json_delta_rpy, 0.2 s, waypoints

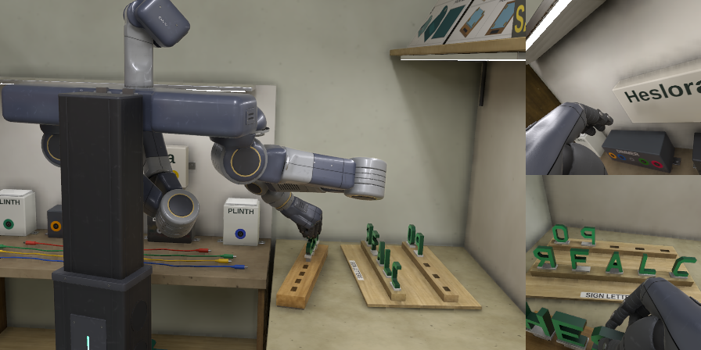R 458 -291 990, 51 1 -86, 3 -100 1, 2, tips 15 34 125, 16 58 126, 7 44 66, -10 41 59, -22 41 53. L 387 228 1182, 34 20 -92, -53 -77 -36, 96, tips 15 12 123, 21 -106 124, 4 -106 125, -13 -107 122, -28 -104 102. Base. Camera -1126 -644 1462, 94 29 -19, 30 -95 3

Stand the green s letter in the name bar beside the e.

{"right": {"position": {"x": -0.4, "y": -2.3, "z": 10.0}, "rotation": {"roll": 0.0, "pitch": 0.1, "yaw": 0.1}, "grip": 0.06, "thumb": {"thumb_x": 0.0, "thumb_y": -3.0, "thumb_z": 0.0}, "index": {"index_x": 0.0, "index_y": 3.0, "index_z": 0.0}, "middle": {"middle_x": -0.1, "middle_y": -0.1, "middle_z": 0.5}, "ring": {"ring_x": 0.2, "ring_y": -0.1, "ring_z": 0.5}, "little": {"little_x": 0.5, "little_y": 0.0, "little_z": 0.0}}, "left": {"position": {"x": 0.1, "y": 0.1, "z": 0.1}}}
